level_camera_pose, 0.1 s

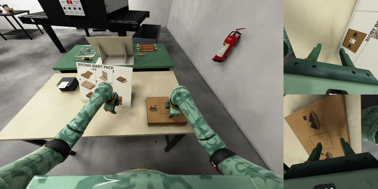R 180 535 323, 1 98 19, -3 19 -98, 60. L -175 537 352, 3 98 20, 13 -20 97, 60. Base. Head 0 49. Camera 1424, 0 75 66, 100 0 0
R545634331501598519497519402060 L456634338503598520513480597060 B500500500 E500500

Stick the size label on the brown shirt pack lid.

B498551484
